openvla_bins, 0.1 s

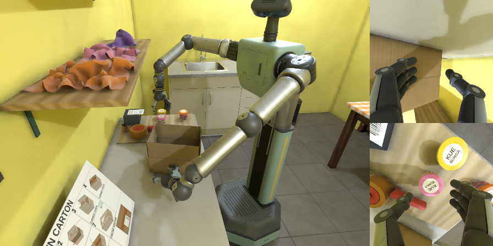R -168 -91 1480, 0 87 50, 76 -32 57, 78, tips 0 -48 145, 23 47 146, 0 47 147, -23 47 146. L -99 243 1000, -38 -5 92, -91 21 -36, 59, tips 0 39 145, 23 -38 147, 0 -38 147, -23 -38 147. Base. Camera 786, -1 -87 -50

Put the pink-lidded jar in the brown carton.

127 138 134 128 142 136 158 128 128 128 128 128 128 128 128 128 128 128 128 128 128 128 128 128 128 121 128 128 128 128 128 128 128 128 128 128 128 128 128 128 128
